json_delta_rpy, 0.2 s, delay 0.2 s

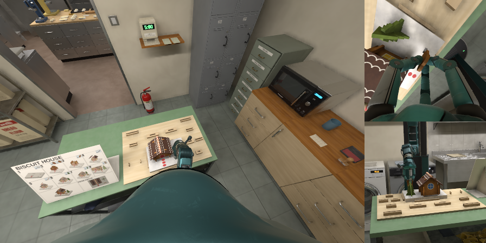R 406 7 110, 7 1 -100, -95 -30 -7, 4, tips 0 -15 153, 7 4 151, -7 4 151. Base. Camera 103 -1 900, 59 -1 -81, -2 -100 0

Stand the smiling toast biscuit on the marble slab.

{"arm": {"position": {"x": -0.4, "y": 0.0, "z": -0.6}, "rotation": {"roll": -0.3, "pitch": -0.5, "yaw": -0.1}, "grip": 0.00}}
